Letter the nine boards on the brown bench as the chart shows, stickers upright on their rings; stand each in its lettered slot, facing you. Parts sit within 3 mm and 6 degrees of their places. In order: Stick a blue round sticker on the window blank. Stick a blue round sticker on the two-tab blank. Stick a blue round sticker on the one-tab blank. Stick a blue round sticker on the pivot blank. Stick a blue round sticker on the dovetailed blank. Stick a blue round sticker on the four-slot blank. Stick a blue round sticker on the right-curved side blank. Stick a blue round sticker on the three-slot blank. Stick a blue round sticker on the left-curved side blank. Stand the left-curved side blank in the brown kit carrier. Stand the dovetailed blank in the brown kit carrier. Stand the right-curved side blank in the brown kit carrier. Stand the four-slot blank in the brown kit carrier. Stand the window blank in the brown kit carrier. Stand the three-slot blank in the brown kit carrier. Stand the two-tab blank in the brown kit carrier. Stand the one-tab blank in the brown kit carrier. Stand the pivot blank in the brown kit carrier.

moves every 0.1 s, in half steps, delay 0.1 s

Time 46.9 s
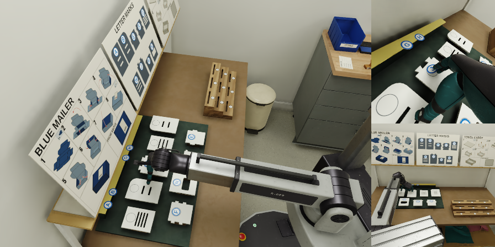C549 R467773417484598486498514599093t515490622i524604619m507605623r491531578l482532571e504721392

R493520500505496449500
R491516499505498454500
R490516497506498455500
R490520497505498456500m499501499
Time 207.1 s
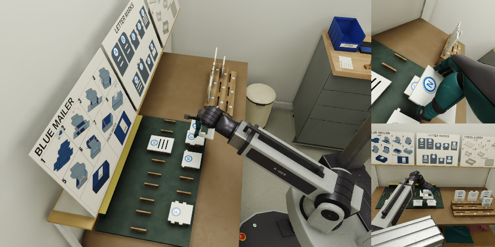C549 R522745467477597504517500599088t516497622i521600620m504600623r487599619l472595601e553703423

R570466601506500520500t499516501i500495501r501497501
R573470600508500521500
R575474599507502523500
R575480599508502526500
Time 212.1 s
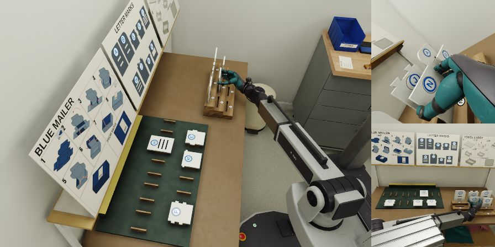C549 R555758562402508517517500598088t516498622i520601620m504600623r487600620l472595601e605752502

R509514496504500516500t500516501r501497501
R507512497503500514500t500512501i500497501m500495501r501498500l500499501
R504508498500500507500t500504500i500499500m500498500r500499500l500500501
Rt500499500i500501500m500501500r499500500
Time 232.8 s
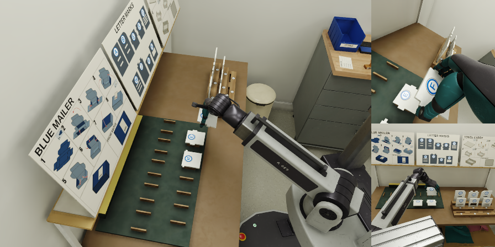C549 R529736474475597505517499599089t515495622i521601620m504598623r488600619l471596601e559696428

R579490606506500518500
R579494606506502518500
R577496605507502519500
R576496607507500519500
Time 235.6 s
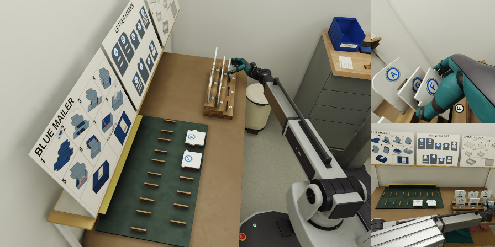C549 R571761592409535521520493598089t515495622i521601620m504598623r488600619l471596601e616744529

R498508496502500501500
R498512496
R499514495
R497514493502500501500
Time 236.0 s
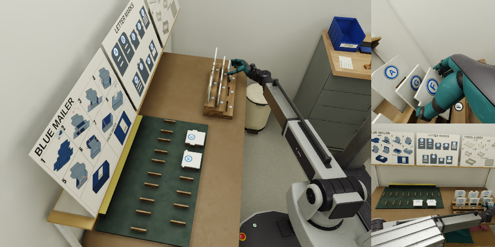C549 R571763591408534521520493598089t515495622i521601620m504598623r488600619l471596601e616747529

R493514496502502504500
R493510496504502505500
R496502491502500504500
R497500489498498503500
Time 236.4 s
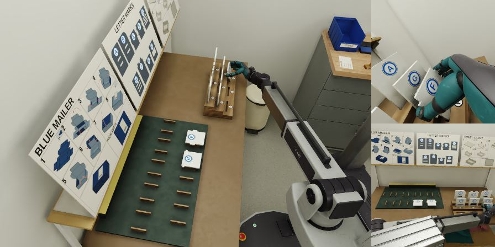C549 R571766591408531523521491597089t515495622i521601620m504598623r488600619l471596601e615750528

R498500496493498503500
R498502503492496502500t501513501i499490502m500499500r500494501l501499501
R498502503492494502500
R502504504493494508500
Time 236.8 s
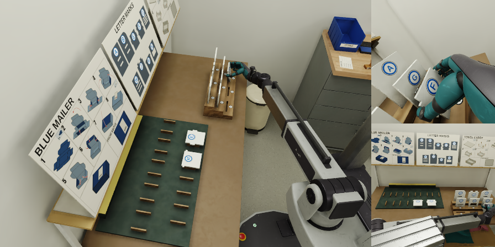C549 R571766591407530519519496598089t514495622i521600620m504598623r488600619l472596601e616750529

R512506500496498519500
R514508499499500521500
R508504498
hold
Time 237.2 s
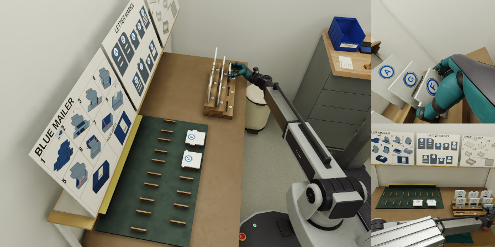C549 R573768591403520516517500599089t515495622i521600620m504597623r488599619l472595602e619754531

Rt502514501
hold
hold
hold
R499496497
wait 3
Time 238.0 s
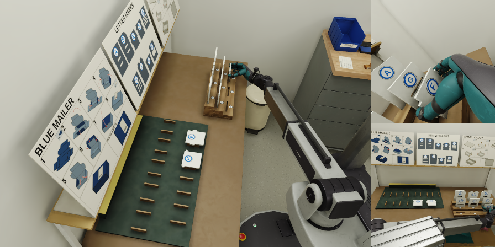C549 R573767591403520517517500599089t515495622i521600620m504597623r488599619l472595602e619755531

R502506497502500508500
R507512497502500515500
R509514496501500517500
R507512497503500514500t500510501i499494502r500496501
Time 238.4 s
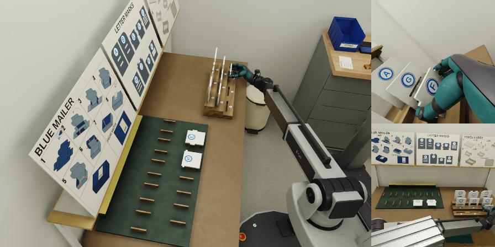C549 R574769591402513517517500599089t516495622i521600620m504597623r488599619l472595602e620758531

R502508497502500508500t500503501i500498501r500499500
Rt500499500i500500499r500501500
Ri500501499m500501500l500501500
Ri500503498m500502500r500501500
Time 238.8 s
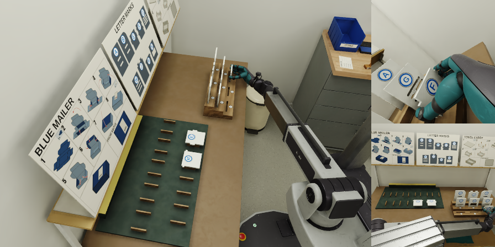C549 R575770591402508517517500599091t516493622i521602620m504597623r488600619l473595602e621763531

Rt500499500i500504498r500501500l499501499
Rt500497500i500502498m500504500r500503500l499503499
Rt500493498i500504497m500508499r500504500l499504498
Ri500504497m500508498r500506499l499507496
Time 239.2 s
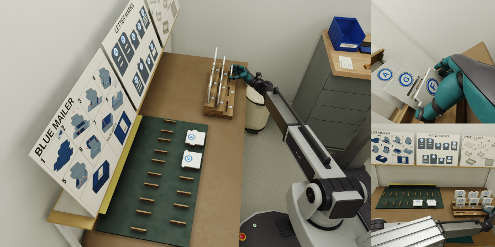C549 R575770591402508517517500599093t516491622i521605617m504601623r488603619l473598601e621763531

Ri500504498m500506498r500505499l499507496
R508496495i500502500l499506496
R530488490500500496500t499500500i500500501l498505496
R544480473497500486500i500498501l499503498
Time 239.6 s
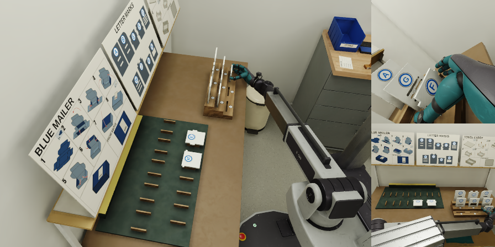C549 R576770590402508517517500599093t516486620i521610615m504608621r487609618l472606596e622763530

R542476439495500469500i500497501l500499500
R525476405492500455500i500498501l500498502
R500484383491500450500
R482492372491500450500t500498499i500502500m500502499r500502499l500501500
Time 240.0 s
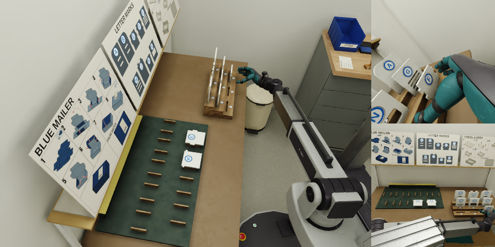C549 R583767572408537516518501598093t515486620i521607617m504609621r488609618l471606596e627747512

R469496369491500450500
R465498369491498450500
R459498370491498450500
R455498370491498450500
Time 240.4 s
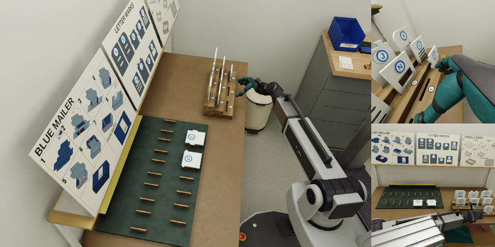C549 R578767545427568513518501598093t515485619i521609616m504611620r488611617l472607595e615733486

R450498369491498450500
R446496374491498450500
R436496377491498450500
R429496382489498449500
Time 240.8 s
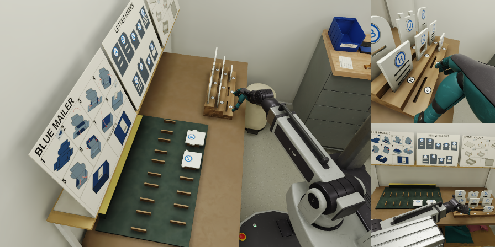C549 R568768517456590508518500598093t515485619i521609616m504611620r488611617l472607595e597724462

R421496387489498449500
R411498392491498450500
R398500401491500453500
R391502410490500454500
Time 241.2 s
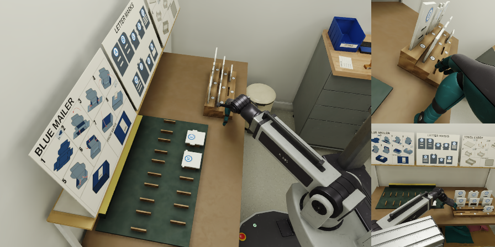C549 R554767497487599503518499598093t515485619i521609616m504611620r488611617l472607595e578720449

R385506419489498456500
R384508430490498459500
R391512441489500463500
R404514454491500469500
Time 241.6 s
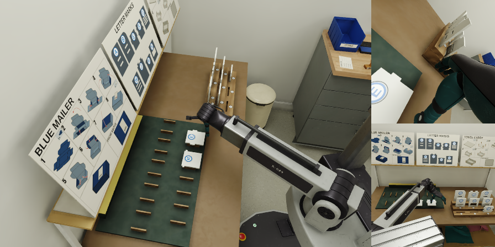C549 R530769480521598497518499598093t515485619i521609616m504611620r488611617l472607595e538720438

R420516466493498473500
R434518474493498477500
R450524482494500480500
R468522488496500484500
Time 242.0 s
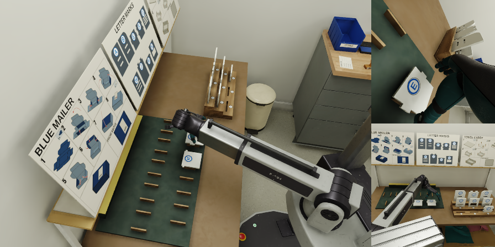C549 R517773474539592493518500598093t515485619i521609616m504611620r488611617l472607595e517724437

R484512495
hold
R498500499
hold
hold
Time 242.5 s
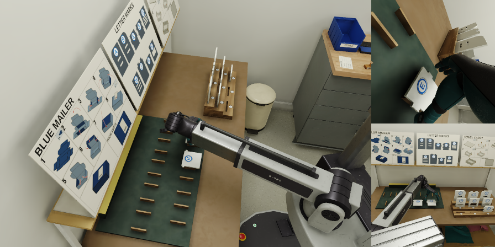C549 R515774473542590492518500598093t515485619i521609616m504611620r488611617l472607595e514726437

hold
R498502499
hold
hold
R500500500
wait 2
R499510497
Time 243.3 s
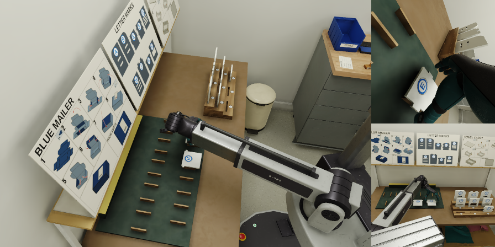C549 R515774473542590492518500598093t515485619i521609616m504611620r488611617l472607595e514726437

R499524497500498500500t500501501i500496502m500499501r500497501l500495503
R499528497t500505502i500492503m500495502r500494503l500493505
R499522497t500508503i500490504m500492503r500491502
R498514499t500511502i500495502m500490502r500490501l500495503
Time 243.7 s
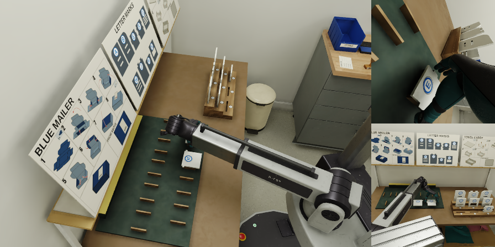C549 R515779473542590492517500599093t515487621i521603619m504607621r488607619l472601599e514730436

Rt500509501m500491501r500494500l500498501
R498502499t500495498i500503499m500495500r500496500l500497502
Rt501497500i500498501m500501500
Rt501505501i500494501m500500501r500498500l500498501
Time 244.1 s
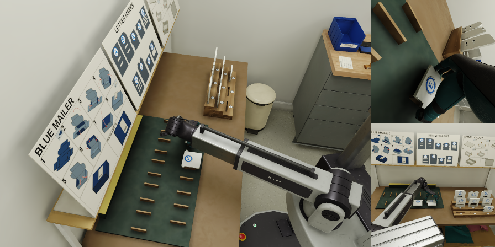C549 R515780473542590493517500599093t515489621i521602619m504599623r488598619l472597601e514731436

Rt501514503i500492503m500497501r500499500
Rt500515502i500493502r500499500l500499501
Rt500514502i500491502m500495499r500498500l500498501
Rt500514503i500489503m500495500r500497500l500497501
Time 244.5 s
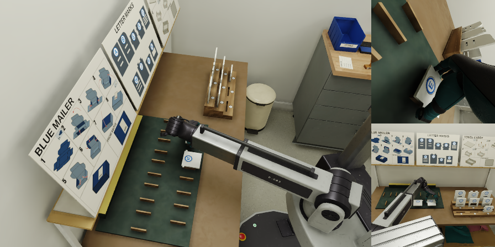C549 R515780473542590492517500599091t515493622i521600620m504598623r488596619l472595602e514731436

R500500500m500495500r500497500
R519488507503500507500t501515502
R545474515504500516500
R574468528507500527500
R599468541510500534500
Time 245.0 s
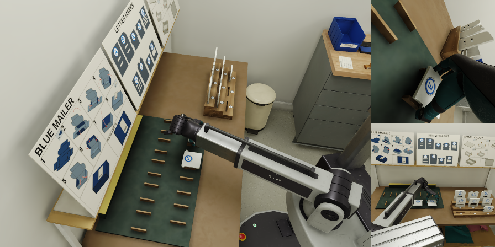C549 R519778474537593494517500599091t515492622i522598621m504597623r488593619l472593603e521728437

R611474553511500537500
R610478562509500538500
R604480572511500539500
R600480579511498539500t501517502i499492502
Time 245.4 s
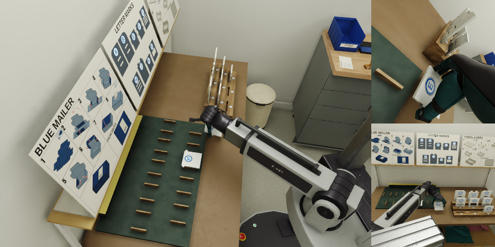C549 R544772488506600500517499599091t515492622i522598621m504597623r488593619l472593603e561722443

R591480590512498542500
R581480598512500542500
R568480604512500542500
R557480611512500542500
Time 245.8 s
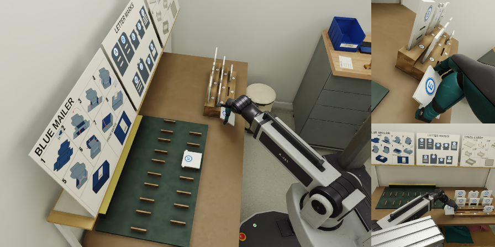C549 R560768505479598506517497599091t515492622i521598621m504597623r488593619l472593603e582721452

R542480619512502542500
R529480623513502541500
R517482618512500538500
R508484610510500534500
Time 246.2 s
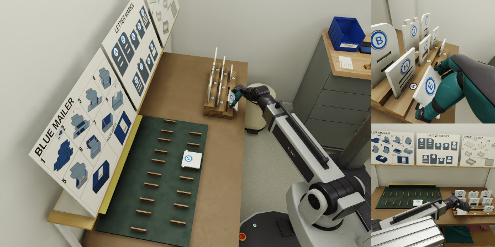C549 R568764530450586513518495598091t515492622i521598621m504597623r488593619l472593603e599724472

R499488595508500528500
R492492579507500523500
R491496562506502518500
R489500549505502515500
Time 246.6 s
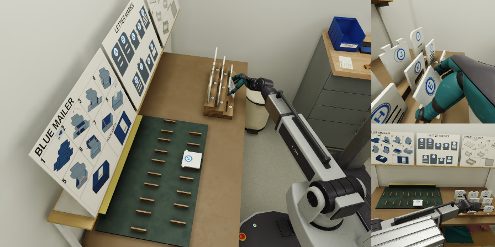C549 R568760552432571518519494598091t515492622i521598621m504597623r488593619l472593603e605728493

R490506540504500512500
R491512530502500508500
R494510517501500505500
hold
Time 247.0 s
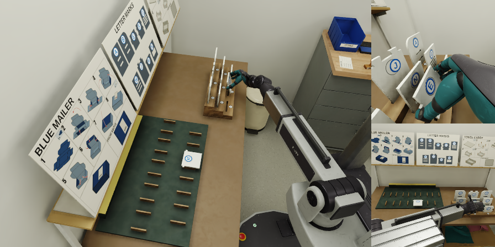C549 R567762560427565519520493598091t515492622i521598621m504597623r488593619l472593603e606731498

hold
hold
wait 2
R498498496
hold
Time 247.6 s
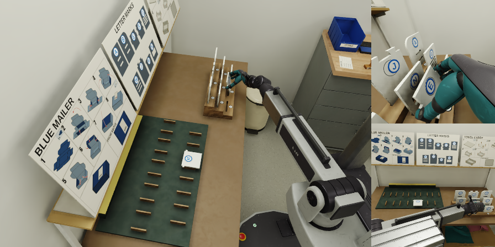C549 R567762561426564520520493598091t515492622i521598621m504597623r488593619l472593603e606732499

hold
Rt501516502i499493501m501496500
hold
hold
R498504499499500502500
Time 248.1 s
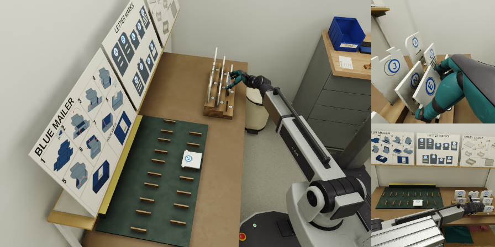C549 R566762561426564520520493598091t515492622i521598621m504597623r488593619l472593603e605732499

R498510499500500504500
R500514500500500504500
R500516500500500504500
R497516501501500505500
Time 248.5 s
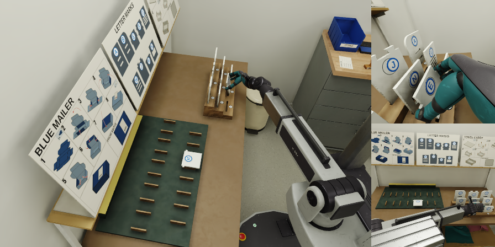C549 R566764561424563519520494598091t515492622i521598621m504597623r488593619l472593603e606735499

R494512499504500505500
R492506493502500504500
R496502488501500503500
R498500492498498503500
